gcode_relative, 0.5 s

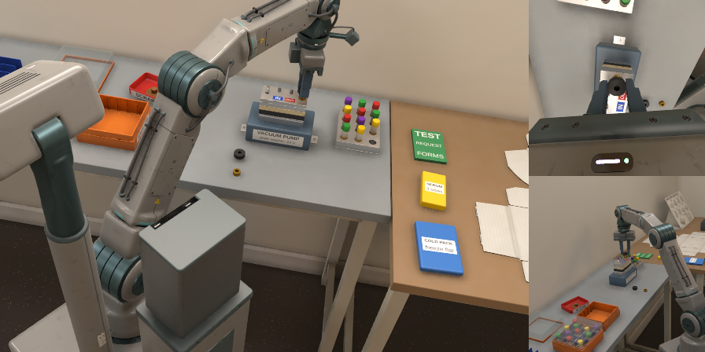R 82 -554 152, 0 1 -100, -73 68 0, 25. Base. Camera -530 354 931, 43 -56 -70, -73 -67 9

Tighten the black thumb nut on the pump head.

G91 G1 X-0.2 Y0.2 Z-0.3 A-0.6 B0.1 C-64.3 S19.6
